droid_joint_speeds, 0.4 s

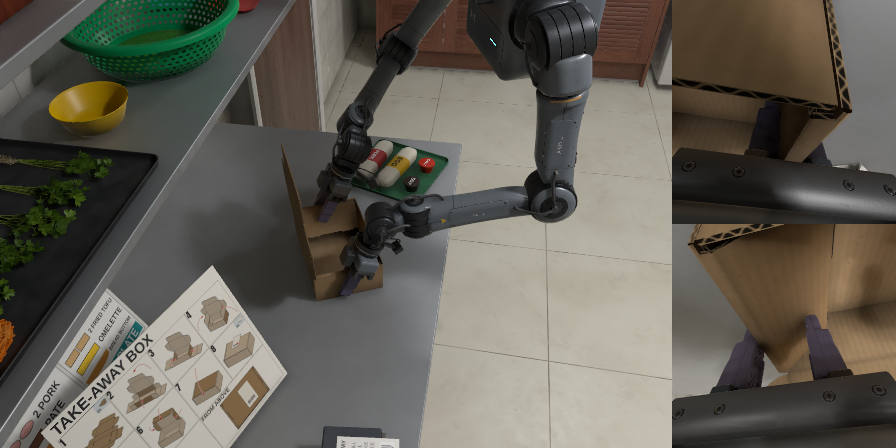R joints 28 17 -66 87 -23 -68 85, 475 -9 73, 46 3 -89, -6 100 0, 43. L joints -10 8 -13 94 7 -59 13, 453 223 25, 43 4 -90, -8 100 0, 14. Torso joints 629. Base. Camera 577 1242 1155, -8 -74 -67, -99 15 -5

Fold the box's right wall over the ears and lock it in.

[-0.16, 0.12, 0.34, 0.16, -0.21, 0.34, 0.03, 0.55, 0.00, 0.00, 0.00, 0.00, 0.00, 0.00, 0.00, 0.87, 0.001, 0.000, 0.000, 0.000]
